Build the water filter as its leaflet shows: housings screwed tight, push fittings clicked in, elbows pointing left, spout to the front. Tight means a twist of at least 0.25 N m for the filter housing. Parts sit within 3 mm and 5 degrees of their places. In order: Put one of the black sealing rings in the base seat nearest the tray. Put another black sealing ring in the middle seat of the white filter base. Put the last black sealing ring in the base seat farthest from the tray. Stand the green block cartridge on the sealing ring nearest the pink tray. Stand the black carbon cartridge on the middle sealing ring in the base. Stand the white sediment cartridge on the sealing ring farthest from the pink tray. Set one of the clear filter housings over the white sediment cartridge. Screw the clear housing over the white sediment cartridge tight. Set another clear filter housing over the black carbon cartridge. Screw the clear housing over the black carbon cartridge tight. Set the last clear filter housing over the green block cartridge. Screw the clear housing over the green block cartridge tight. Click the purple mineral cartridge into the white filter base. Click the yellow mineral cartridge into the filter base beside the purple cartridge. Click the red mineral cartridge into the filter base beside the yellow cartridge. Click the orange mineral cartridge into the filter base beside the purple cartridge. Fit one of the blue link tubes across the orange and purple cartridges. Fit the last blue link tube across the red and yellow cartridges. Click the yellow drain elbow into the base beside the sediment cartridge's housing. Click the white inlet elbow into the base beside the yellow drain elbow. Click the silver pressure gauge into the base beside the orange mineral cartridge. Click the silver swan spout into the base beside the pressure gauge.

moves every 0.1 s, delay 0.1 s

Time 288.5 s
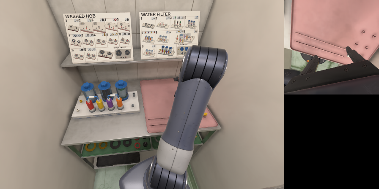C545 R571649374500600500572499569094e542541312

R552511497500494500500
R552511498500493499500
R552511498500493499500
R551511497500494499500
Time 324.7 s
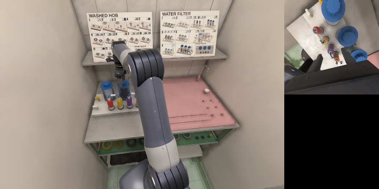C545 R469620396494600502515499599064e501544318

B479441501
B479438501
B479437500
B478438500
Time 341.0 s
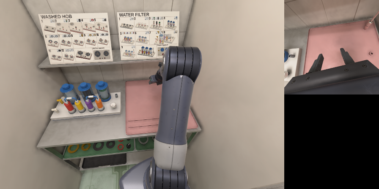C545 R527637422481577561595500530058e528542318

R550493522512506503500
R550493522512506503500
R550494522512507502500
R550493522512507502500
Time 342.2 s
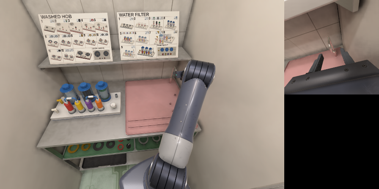C545 R577635449492547588600500510058e552561333

hold
hold
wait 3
R498499499
hold
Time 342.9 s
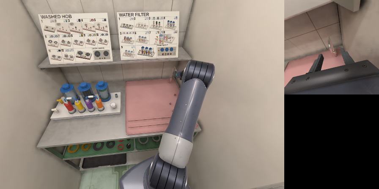C545 R576635449492546588600500510058e552561333

hold
hold
R499502505500500500476
R498506513
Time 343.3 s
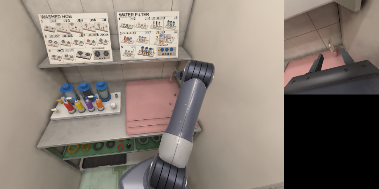C545 R576635450492546588600500509055e552562334

R497509518
R497510518
R499507514
R499504509
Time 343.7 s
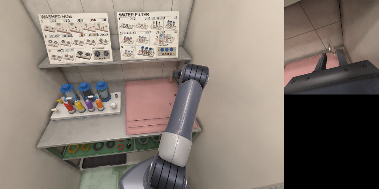C545 R575639457492547588600500510034e552567338

hold
R499500500
hold
R500499499
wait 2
R500499499500500500466
hold
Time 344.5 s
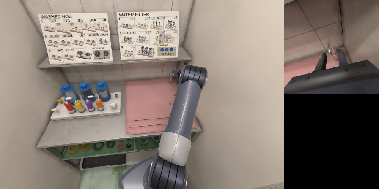C545 R575640459492546588600500510034e552570340

hold
hold
hold
hold
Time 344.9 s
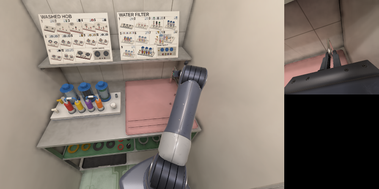C545 R575640459492547588600500510009e552570340

hold
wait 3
R499488499
R499477498
R499471498
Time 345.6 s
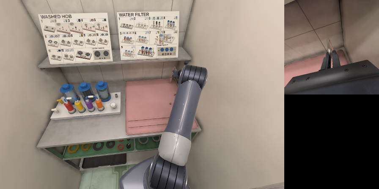C545 R575637458492547588600500509008e551567338

R499473496
R497480491501500500500
R494489484502499500500
R488498475503499500500
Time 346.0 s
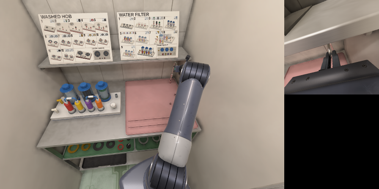C545 R574628457492546588600500510008e550563335

R482503466503499500500
R477506459503499500500
R473507456
R469503457500499500500
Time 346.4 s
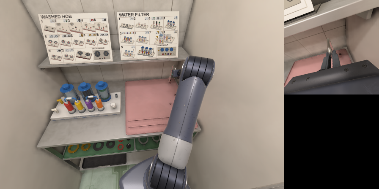C545 R566630441491542590599499511008e545551326

R466497460498498500500
R463487466496498500500
R461479472494498500500
R460473477493498499500
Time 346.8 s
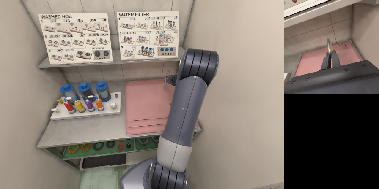C545 R550627425489546588599500513008e537540314

R460470481492498499500
R464472484493499499500
R466474485494499499500
R464475484496500499500
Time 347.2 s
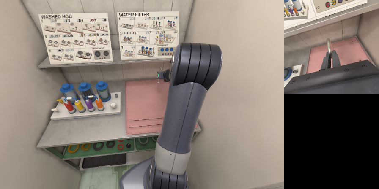C545 R536617417488555583599500514008e530534303

R460477480497500500500
R458481478498500500500
R457484478499501500500
R459488480
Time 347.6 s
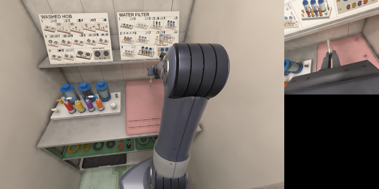C545 R518607409488559580599499515008e523530290

R461491483502501501500
R463494485502501501500
R463495487502501501500
R463497490503501501500
